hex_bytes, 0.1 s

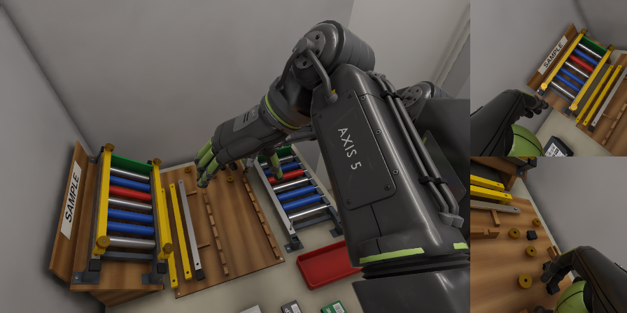R -30 712 667, -6 100 6, -83 -9 54, 32, tips 15 23 124, 24 70 125, 6 70 125, -10 40 66, -22 39 60. L -9 322 293, 0 100 0, 99 0 -13, 96, tips 15 12 123, 21 -106 124, 4 -106 125, -13 -107 122, -28 -104 102. Base. Camera 782, -5 70 72, 100 6 0

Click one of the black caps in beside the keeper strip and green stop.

7FE9128267FC7ED99DA99800800800800800800800800800800800800800800800800800800800800800000800800800800800800800800800800800800800800800800800800
